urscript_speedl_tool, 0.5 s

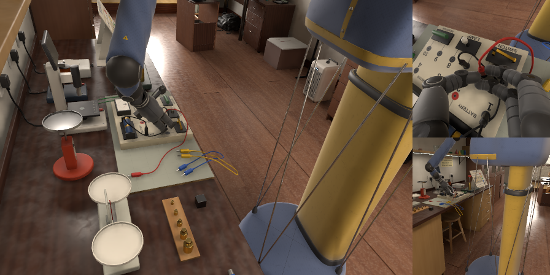R -108 613 917, 30 78 55, 68 23 -70, 0, tips 0 -12 158, 15 15 162, -15 -2 157. Base. Camera 1431, 5 59 81, 100 -9 0

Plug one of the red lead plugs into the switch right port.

speedl(in_tool([0.006, 0.000, -0.001, 0.00, 0.00, 0.00]), a=5)
rq_move(255)
set_thumb([0.000, 0.000, 0.000])
set_index([0.000, 0.000, 0.000])
set_middle([0.000, 0.000, 0.000])
set_base([0.000, 0.000, 0.000])
